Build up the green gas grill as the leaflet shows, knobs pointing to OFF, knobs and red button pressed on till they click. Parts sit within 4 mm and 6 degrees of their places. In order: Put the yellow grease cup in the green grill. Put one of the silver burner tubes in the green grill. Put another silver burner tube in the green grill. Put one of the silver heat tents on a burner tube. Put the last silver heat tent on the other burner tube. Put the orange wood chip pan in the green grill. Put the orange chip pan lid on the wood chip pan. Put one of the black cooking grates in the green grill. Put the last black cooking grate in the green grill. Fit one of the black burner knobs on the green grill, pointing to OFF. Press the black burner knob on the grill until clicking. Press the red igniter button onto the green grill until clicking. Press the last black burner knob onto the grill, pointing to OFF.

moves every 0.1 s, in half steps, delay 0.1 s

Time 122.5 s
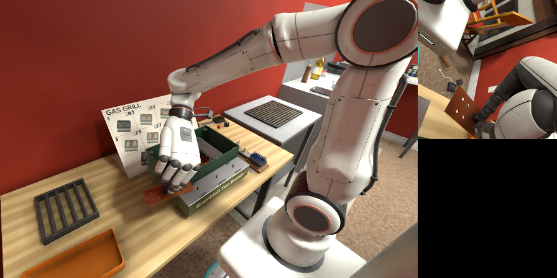C534 R482605344461590483540500408000t521551676i523578679m509564589r486561580l469559572e564501328

R518490560502538499500
R516494561502538499500
R516496561502538499500
R514496562501538502500
R513496560503538501500
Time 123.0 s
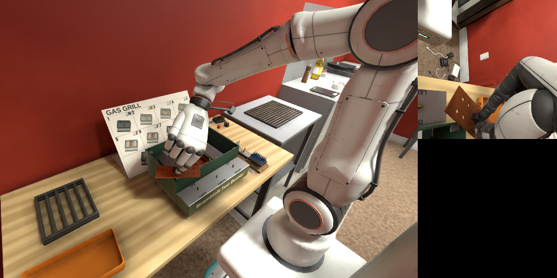C534 R486603361458590497505499400000t521551676i523578679m509564589r486561580l469559572e569500326

R514496562502538499500
R514496562502536499500
R513496560503536501500
R511496559503538501500
R509500560502538499500
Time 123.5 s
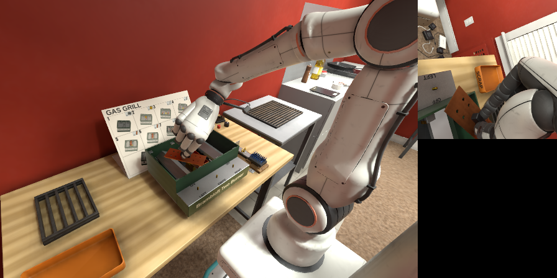C534 R490603379459590512470499405000t521551676i523578679m509564589r486561580l469559572e571500325

R507504561502538499500
R510510562503538501500
R512520563503538501500
R513530560503538501500
R511548550503532501500
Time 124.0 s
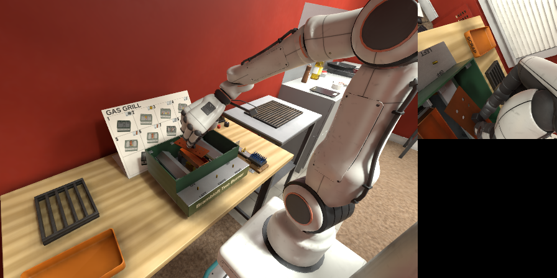C534 R493606397466590526438499422000t521551676i523578679m509564589r486561580l469559572e571500326

R508558536504522498500
R507554519504512498500
R505536506t502516495i502485494
R502518499
hold
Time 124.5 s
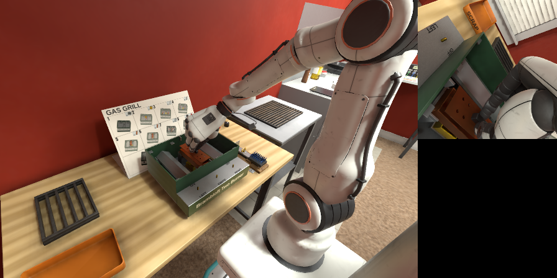C534 R495619404470590531427500431000t521551676i523578679m509564589r486561580l469559572e568501332

Rt502511497i502489497r500501499
Rt502508498i501493498
R502500499502502499500i501492498r499500500
R500506500504502494500m500499501r500500501l501500501
R501510502506504490500t501508498
